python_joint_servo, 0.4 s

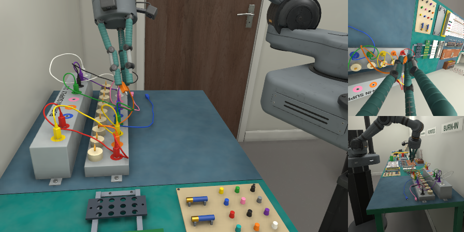R joints -5 -47 47 68 -1 96 -99, 354 410 194, -49 11 -86, -81 -42 41, 14. Torso joints 768. Base. Camera -219 686 415, 72 -54 -44, -57 -82 6
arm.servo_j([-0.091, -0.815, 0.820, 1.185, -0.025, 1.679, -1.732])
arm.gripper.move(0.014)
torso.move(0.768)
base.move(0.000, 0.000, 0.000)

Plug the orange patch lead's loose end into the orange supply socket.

arm.servo_j([-0.080, -0.881, 0.793, 1.116, -0.103, 1.433, -1.935])
arm.gripper.move(0.000)
